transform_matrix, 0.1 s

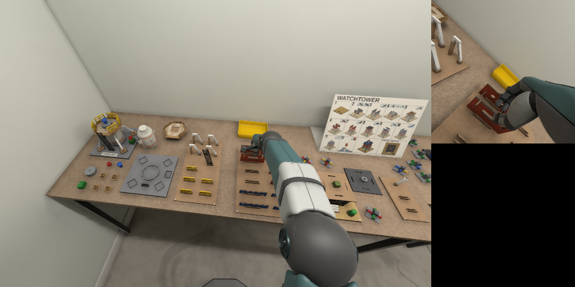R 120 737 91, 0 0 -100, 10 99 0, 15, tips 15 32 124, 24 62 126, 6 62 126. Base. Head 91 50. Camera -61 250 732, -1 64 -77, 100 1 0
matrix: -0.994 0.105 -0.003 0.120 0.105 0.994 -0.002 0.737 0.003 -0.002 -1.000 0.091; gripper: 0.015; thumb: 0.015 0.032 0.124; index: 0.024 0.062 0.126; middle: 0.006 0.062 0.126
base: 0.000 0.000 0.000
head: 1.581 0.874

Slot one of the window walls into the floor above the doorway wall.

matrix: -0.994 0.105 -0.003 0.120 0.105 0.994 -0.002 0.738 0.003 -0.002 -1.000 0.087; gripper: 0.014; thumb: 0.015 0.032 0.125; middle: 0.007 0.062 0.126
head: 1.579 0.874
